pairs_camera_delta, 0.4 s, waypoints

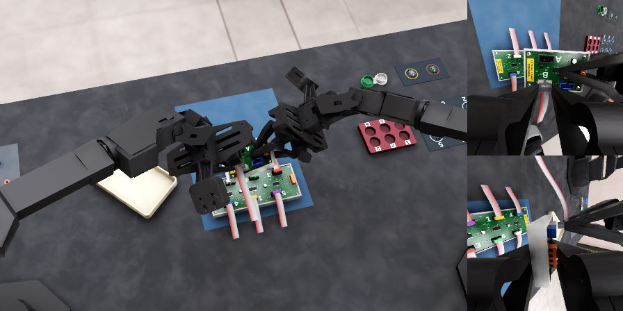R 44 -6 910, -78 41 47, -60 -26 -76, 16. L 5 18 881, 47 31 83, 86 -36 -36, 16. Camera 959, 4 -46 -89

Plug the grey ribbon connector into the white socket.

R: position x=+1 y=+0 z=+1 rotation rx=+0.1 ry=+0.1 rz=+0.0 grip=-4 | L: position x=+1 y=+1 z=+3 rotation rx=-0.1 ry=-0.1 rz=+0.1 grip=-4
